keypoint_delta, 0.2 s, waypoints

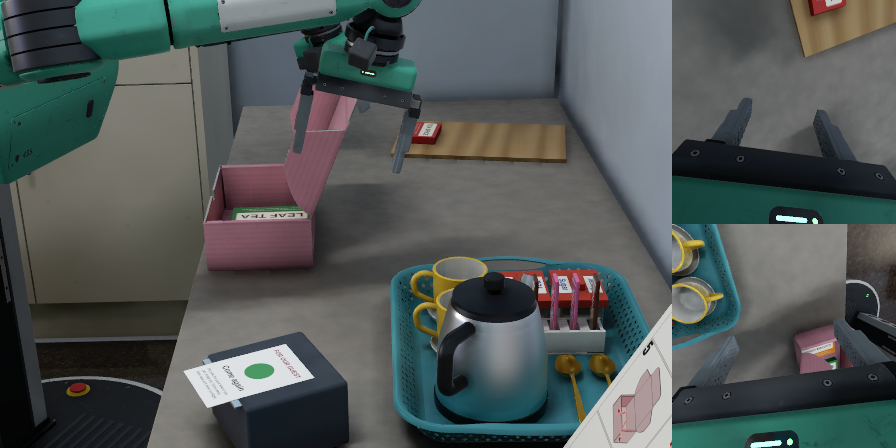R 1 447 1222, -24 97 0, -97 -24 1, 110. L -2 554 1747, 25 97 1, 75 -18 -63, 71. Base. Camera 1460, -1 41 91, 100 3 0

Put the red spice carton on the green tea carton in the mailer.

R500500499500501501500501499 L543504518501504523486499503 B500500501
